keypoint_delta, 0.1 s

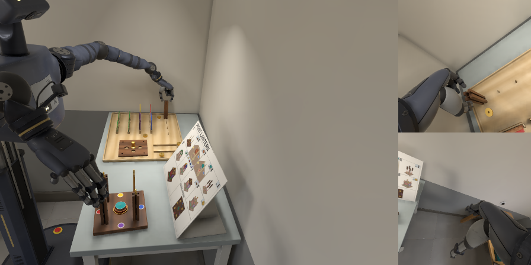R -211 400 417, 0 100 0, 96 0 -27, 96, tips 15 -12 123, 21 106 124, 4 106 125, -13 107 122, -28 104 102. L -135 676 1550, 0 100 -1, -98 0 -19, 23, tips 15 -21 124, 15 -73 125, 6 -43 74, -10 -40 66, -22 -40 59. Base. Camera 817, 6 50 86, 99 -11 0

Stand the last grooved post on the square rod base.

R500500500t500500500 L499511500506500502494500500t500495500i500504500m500500500r500500500l500500500 B500500500
